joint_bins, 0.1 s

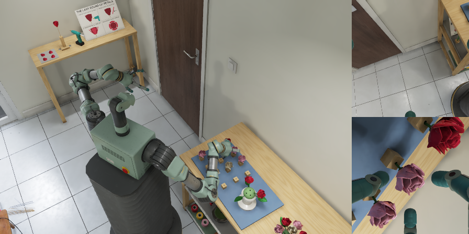R joints 12 36 -18 108 33 -85 69, 548 -372 104, 67 -22 -71, 67 -21 71, 60, tips 0 -38 147, 33 19 146, -33 19 146. L joints 84 64 -42 142 -128 108 -64, 419 223 493, 65 -32 -69, -33 -94 13, 142, tips 0 82 147, 71 -41 147, -71 -41 147. Torso joints 487. Base. Camera -583 -760 1708, 54 39 -74, 56 -83 -4

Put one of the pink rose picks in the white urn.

130 127 126 121 126 134 125 109 128 128 128 128 128 128 128 128 128 128 128 128 128 128 128 128 255 128 128 128 128 128 128 128 128 128 128 128 128 128
